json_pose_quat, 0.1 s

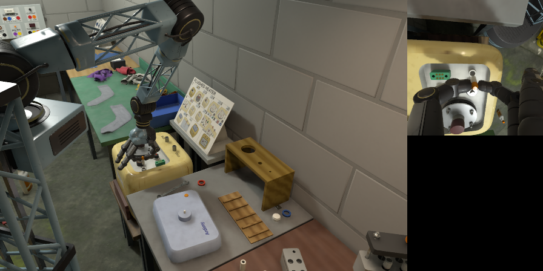R 578 -115 61, -8 9 -99, -66 74 12, 9, tips 0 -19 158, 30 110 169, 0 14 160, -30 105 171. Camera -455 -644 878, 83 19 -52, 23 -97 0
{"arm": {"position": [0.578, -0.115, 0.061], "rotation": [0.024, 0.357, -0.932, -0.055], "gripper": 0.009, "thumb": [0.000, -0.019, 0.158], "index": [0.030, 0.110, 0.169], "middle": [0.000, 0.014, 0.160], "ring": [-0.030, 0.105, 0.171]}}

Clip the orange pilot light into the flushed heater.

{"arm": {"rotation": [0.022, 0.357, -0.932, -0.057], "gripper": 0.000, "thumb": [0.000, -0.016, 0.157], "index": [0.030, 0.114, 0.166], "middle": [0.000, 0.010, 0.159], "ring": [-0.030, 0.106, 0.170]}}
